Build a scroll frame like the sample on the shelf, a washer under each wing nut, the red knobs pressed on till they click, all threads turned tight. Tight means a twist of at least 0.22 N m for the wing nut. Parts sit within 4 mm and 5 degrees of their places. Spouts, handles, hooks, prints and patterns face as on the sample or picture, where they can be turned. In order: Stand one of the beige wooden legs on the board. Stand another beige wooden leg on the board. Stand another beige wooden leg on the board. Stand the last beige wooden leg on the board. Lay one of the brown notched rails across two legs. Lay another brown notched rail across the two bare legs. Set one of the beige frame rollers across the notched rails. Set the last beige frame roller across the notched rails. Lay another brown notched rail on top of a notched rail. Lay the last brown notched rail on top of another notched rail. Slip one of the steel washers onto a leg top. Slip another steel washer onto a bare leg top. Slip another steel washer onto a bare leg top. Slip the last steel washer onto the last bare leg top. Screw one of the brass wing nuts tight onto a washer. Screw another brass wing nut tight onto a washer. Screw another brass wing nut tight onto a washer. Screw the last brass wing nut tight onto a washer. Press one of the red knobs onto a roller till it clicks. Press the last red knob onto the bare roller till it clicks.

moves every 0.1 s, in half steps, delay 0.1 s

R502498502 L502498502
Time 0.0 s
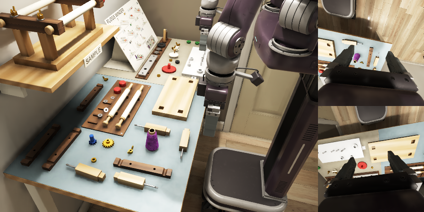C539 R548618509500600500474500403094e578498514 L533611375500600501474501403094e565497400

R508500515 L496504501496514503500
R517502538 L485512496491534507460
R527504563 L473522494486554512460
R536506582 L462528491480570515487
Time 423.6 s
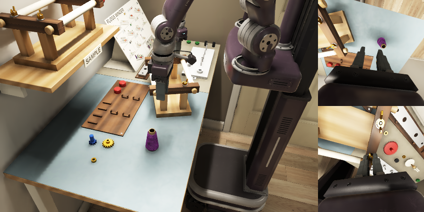C539 R518634519499600499449500586015e559521526 L501624422501600500474501403036e542510432

R502498502502396500500
R502498502502386500500
R502498502502384500500
R502498502500384500500
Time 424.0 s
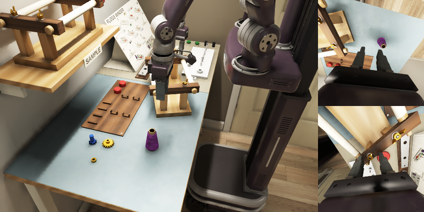C539 R518634519499600500405499530045e559521525 L501624422501600500474501403036e542510432

R502500502500386500500
R502500502502386500500
R502498500502384500500
R502498500500386500500
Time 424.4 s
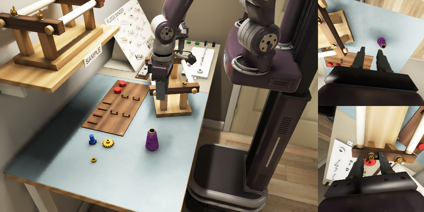C539 R518634519498600500414499450045e559521525 L501624422501600500474501403036e542510432

R504498501500386500500
R502498502502386500500
R502498502502386500500
R502500500502384500500
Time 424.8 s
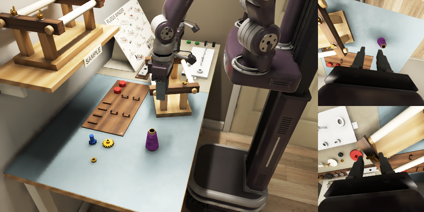C539 R518634519498600500479500402045e559521526 L501624422501600500474501403036e542510432

R502500502502384500500
R502498502502390500500
R502498502500428500500
R502498500500472500500
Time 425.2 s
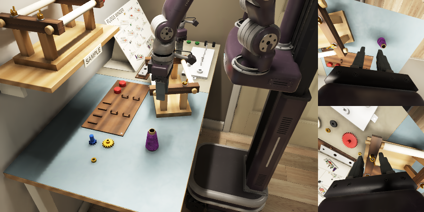C539 R518634519498600500555501417045e559521525 L501624422501600500474501403036e542510432

hold
hold
R504500499500500500463
R504500497500508500500
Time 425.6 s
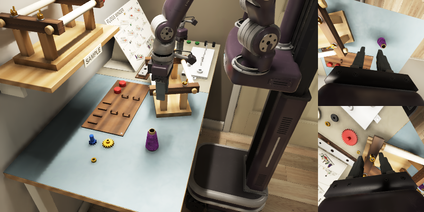C539 R518634519498600500560501420045e559521525 L501624422501600500474501403036e542510432

R504500497500546500500
R502500500498588500500
R502500500498610500500
R502500502498614500500
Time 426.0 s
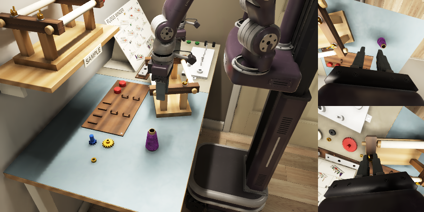C539 R518634518499600500522500402015e559521525 L501624422501600500474501403036e542510432

R502500502498616500500
R502498502498616502500
R502498502500616502500
R502498502500614500500
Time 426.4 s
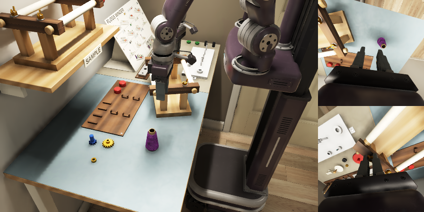C539 R518634518499600500442499418014e559521525 L501624422501600500474501403036e542510432

R502498502498614500500
R502498502498614502500
R502498502498616502500
R502498502498616500500
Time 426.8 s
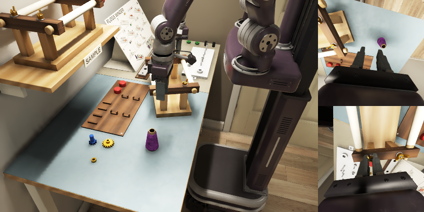C539 R518634518499600500401499488014e559521525 L501624422501600500474501403036e542510432

R502498502498614500500
R502498502500614500500
R504498501500614502500
R504498501500600502500
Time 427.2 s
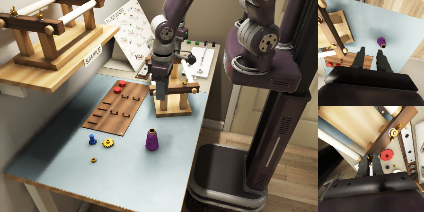C539 R518634518499600500424499565014e558521525 L501624422501600500474501403036e542510432

R504498501500524502500
R502498502500438500531
R502498502500394500500
R502500502500386500500
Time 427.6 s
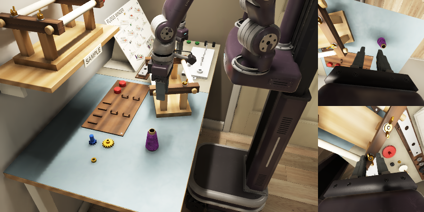C539 R518634518499600500423499564044e559521525 L501624422501600500474501403036e542510432

R502500500502384500500
R502498500502384500500
R500498502502386500500
R502498502500386500500
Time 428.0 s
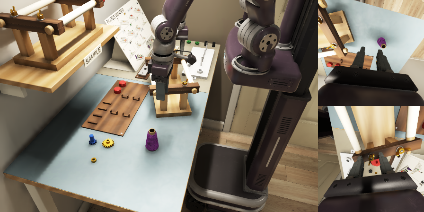C539 R518634518498600500401498487045e559521525 L501624422501600500474501403036e542510432

R502498502500384500500
R502498502502384500500
R502500502502386500500
R502500500502386500500
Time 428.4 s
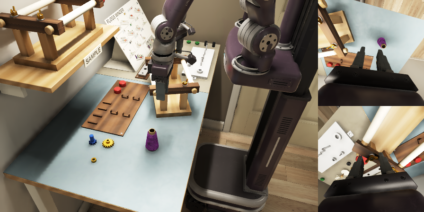C539 R518634518498600500444499417045e559521525 L501624422501600500474501403036e542510432

R502498500502386500500
R502498502502386500500
R502498502502384500500
R502498502500400500463
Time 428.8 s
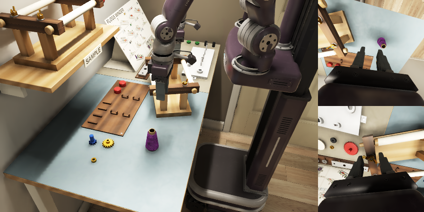C539 R518635518498600500523501403045e558521525 L501624422501600500474501403036e542510432

R502498502500478500500
R502498502500562500500
R502498500498606500500
R502498500498616500500
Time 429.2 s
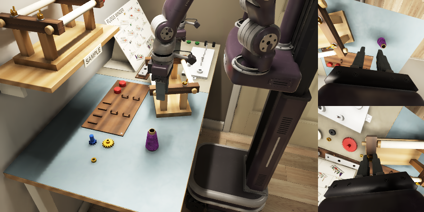C539 R518634518499600500522500402014e558521525 L501624422501600500474501403036e542510432

R500498502498614500494
R500498502500616502500
R502498502500616502500
R502498502498616502500
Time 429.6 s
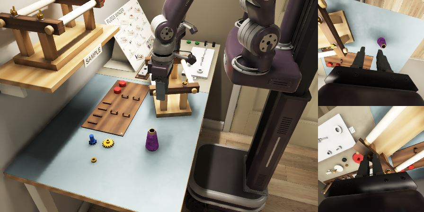C539 R518634518499600500442500418014e558521525 L501624422501600500474501403036e542510432

R502498502498614502500
R502498502498614500500
R504498501498614500500
R504498501498616500500
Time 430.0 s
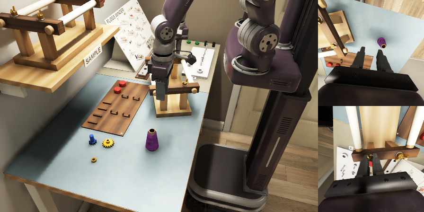C539 R518634518499600500401499488014e558521525 L501624422501600500474501403036e542510432

R504498501498614502500
R502498502498616500500
R502498502498614500500
R502498502500600500500
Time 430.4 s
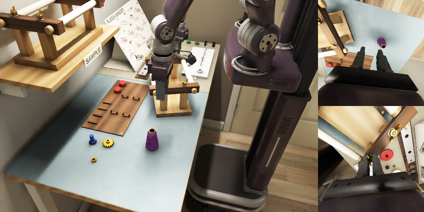C539 R518634518499600500424499565014e558521525 L501624422501600500474501403036e542510432

R504498501500522500500
R504498501500438502531
R504498501502394500500
R502498502502386500500
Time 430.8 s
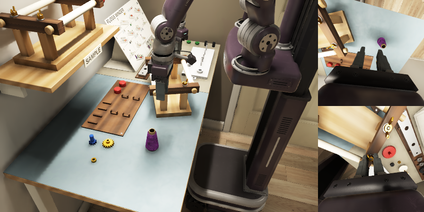C539 R518634518498600500424499565034e559520525 L501624422501600500474501403036e542510432

R500500500500386500500
R500500500500386500500
R502498502502384500500
R502498502502384500500
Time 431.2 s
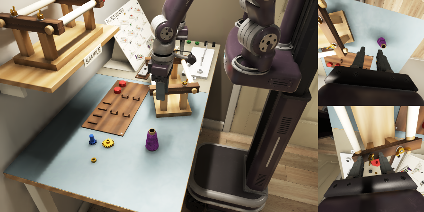C539 R518635518498600500401498487045e558521525 L501624422501600500474501403036e542510432

R502498502502386500500
R502498502500386500500
R502498500500386500500
R502498500502384500500
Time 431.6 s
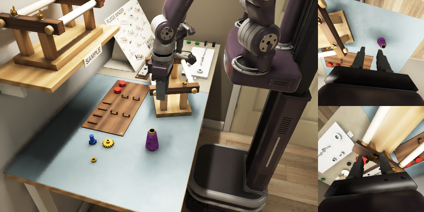C539 R518635518498600500443499418045e558520525 L501624422501600500474501403036e542510432

R502498500502384500500
R502498502502386500500e506504501 Le498500500
R502498502502386500500
R504500501502394500500
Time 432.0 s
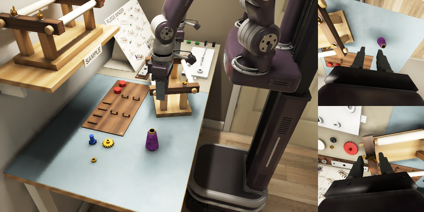C539 R518634518498600500523500403045e559521525 L501624422501600500474501403036e542510432

R502500502500432500500
R502500502500474500500
R502498502
hold
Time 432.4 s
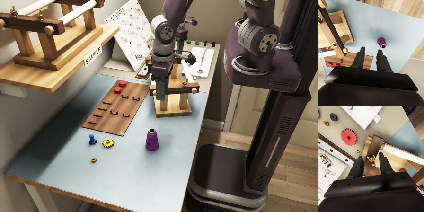C539 R518635518498600500560501420045e559521525 L501624422501600500474501403036e542510432

hold
hold
R502498502500500500463
R502500502
hold
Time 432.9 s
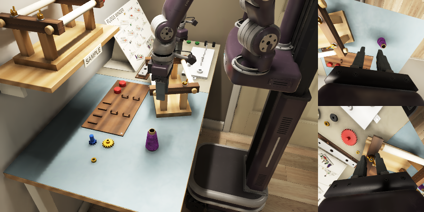C539 R518635518498600500560501420015e559521525 L501624422501600500474501403036e542510432

hold
R502500500500524500500
R502500500498568500494
R502500502498602500500
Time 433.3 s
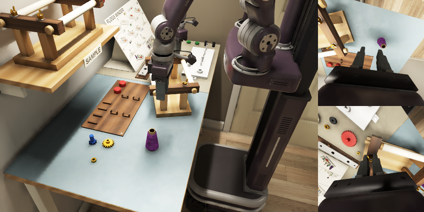C539 R518635518499600500549501413014e559521525 L501624422501600500474501403036e542510432

R502500502498614500500
R502500502498614500500
R502500502500614502500
R502500502500614502500
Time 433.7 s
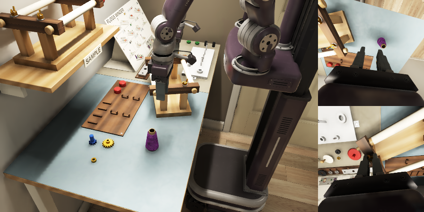C539 R518635518499600500471499404014e559521525 L501624422501600500474501403036e542510432

R502500502498614500500
R502500502498614500500
R502500502498614502500
R502500502498616502500
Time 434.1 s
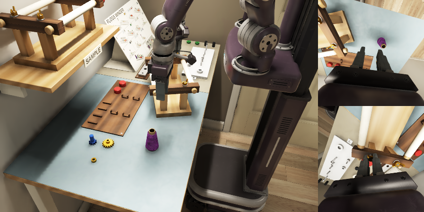C539 R518635518499600500410499457014e559521525 L501624422501600500474501403036e542510432

R504500501498614502500
R504500501498614500500
R504500501498614500500
R504500501498616500500
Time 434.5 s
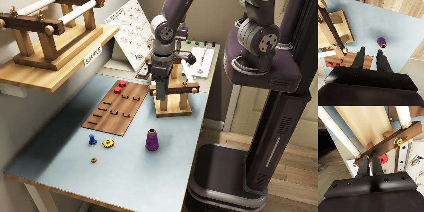C539 R518635518498600500408499538014e559521525 L501624422501600500474501403036e542510432

R504500501498616500500
R504500501500564500500
R502500502500476500500
R502500502502412500531
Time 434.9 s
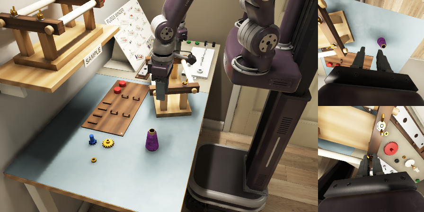C539 R518635518498600500443499582014e559521525 L501624422501600500474501403036e542510432

R502500502502388500500
R504500501502384500500
R502498502500386500500
R502498502500384500500
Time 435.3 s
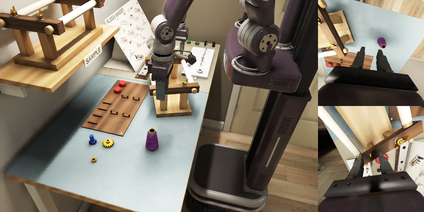C539 R518635518498600500401498517045e559521525 L501624422501600500474501403036e542510432

R500498502502384500500
R502498502502384500500
R502498500502386500500
R502498500500386500500
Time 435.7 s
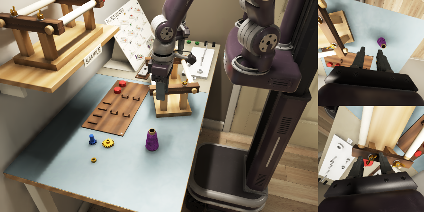C539 R518635518498600500421499438045e559521525 L501624422501600500474501403036e542510432

R502498502500384500500
R502498502502386500500
R502500502502386500500
R502500500502386500500
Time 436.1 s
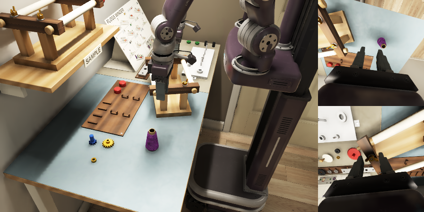C539 R518635518498600500493500400045e559521525 L501624422501600500474501403036e542510432

R502498502502386500500
R502498502502434500463
R502498502500522500500
R502500502498590500500
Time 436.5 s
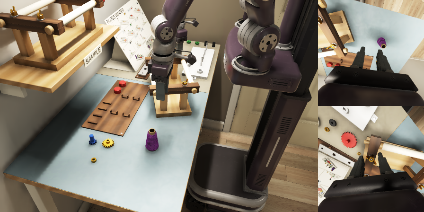C539 R518635518498600500548501412025e559521525 L501624422501600500474501403036e542510432

R502500502498614500500
R502498502498616500500
R502498502498614500494
R500498502500614502500
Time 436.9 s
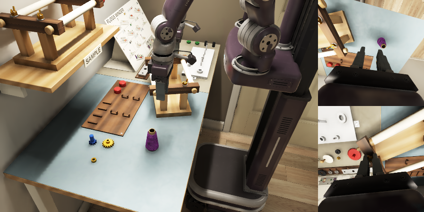C539 R518635518499600500471499404014e559521525 L501624422501600500474501403036e542510432

R502498502500616502500
R502500502498616502500
R502498502498614500500
R502498502498614500500
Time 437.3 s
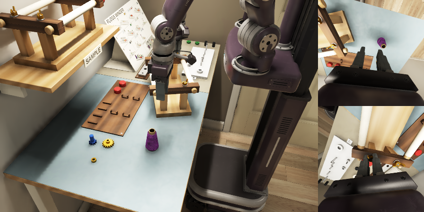C539 R518635518498600500409499458014e559521525 L501624422501600500474501403036e542510432

R502498502498614500500
R504498501498616502500
R504498501500616502500
R504498501500616500500
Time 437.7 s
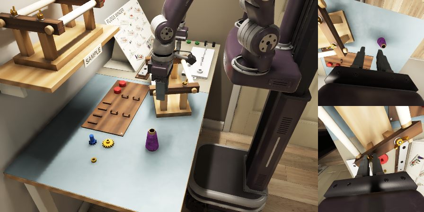C539 R518635518498600500408498538014e559521525 L501624422501600500474501403036e542510432

R502498502498614500500
hold
R504498501500478500500
R504498499500410500531
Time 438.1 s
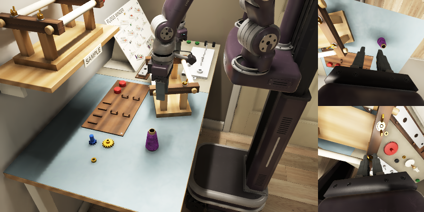C539 R518635518499600500444499583014e559521525 L501624422501600500474501403036e542510432

R504498501502386500500
R502498502502384500500
R500500502500386500500
R500500502500386500500
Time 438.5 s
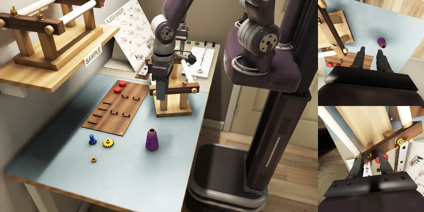C539 R518635518498600500401498516045e559521525 L501624422501600500474501403036e542510432

R502498502502386500500
R504498499502386500500
R504498499502386500500
R502500502502386500500
